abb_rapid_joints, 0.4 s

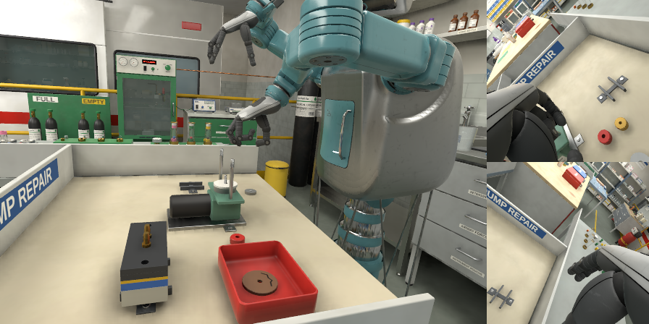R joints 129 21 -83 106 -96 96 -96, 465 -33 369, 0 0 -100, 100 0 0, 96, tips 15 -12 123, 21 106 124, 4 106 125. L joints 105 31 -101 135 53 -96 113, 422 102 141, 0 0 -100, -99 -16 0, 23, tips 16 -20 106, 16 -73 107, 6 -44 73. Torso joints 264. Base. Camera 535 834 284, -13 -96 -24, -99 12 6
T_ROB_R: MoveAbsJ [128.5,20.7,-82.6,105.7,-95.8,96.4,-95.8], vmax, fine, tool0;
T_ROB_R: g_MoveTo 96.0;
T_ROB_R: Set_thumb [15.0,-12.0,123.1];
T_ROB_R: Set_index [21.2,105.6,124.3];
T_ROB_R: Set_middle [4.0,106.3,125.3];
T_ROB_L: MoveAbsJ [104.8,31.4,-101.3,134.6,53.3,-95.8,113.3], vmax, fine, tool0;
T_ROB_L: g_MoveTo 23.3;
T_ROB_L: Set_thumb [16.2,-20.2,106.2];
T_ROB_L: Set_index [16.5,-73.3,107.4];
T_ROB_L: Set_middle [6.2,-43.7,73.2];
Set_torso [263.8];
Set_base [0.0,0.0,0.0];

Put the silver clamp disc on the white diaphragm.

T_ROB_R: MoveAbsJ [128.6,20.7,-82.6,105.7,-95.8,96.4,-95.8], vmax, fine, tool0;
T_ROB_L: MoveAbsJ [99.1,26.4,-106.7,132.5,45.6,-95.7,118.6], vmax, fine, tool0;
T_ROB_L: g_MoveTo 24.4;
T_ROB_L: Set_thumb [16.2,-19.3,106.0];
T_ROB_L: Set_index [16.5,-74.2,107.3];
T_ROB_L: Set_middle [6.2,-43.7,73.4];
Set_base [-0.1,-0.1,0.0];
